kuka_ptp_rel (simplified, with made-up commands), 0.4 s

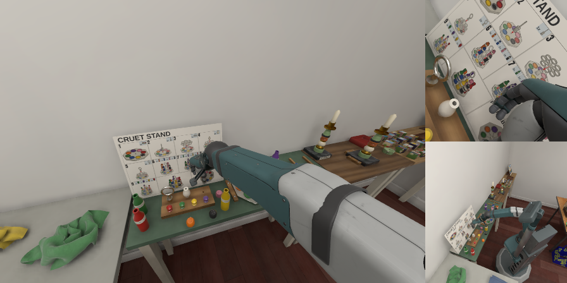R joints -55 6 105 28 -10, 361 452 123, 13 0 -99, 44 89 6, 44, tips 15 18 125, 24 76 125, 6 76 125. Torso joints 399. Base. Camera 19 214 570, 74 38 -55, 46 -89 0

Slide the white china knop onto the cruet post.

PTP_REL {A1 -5.65, A2 4.17, A3 -1.06, A4 -2.99, A5 -8.16}
GRIP(43.5)
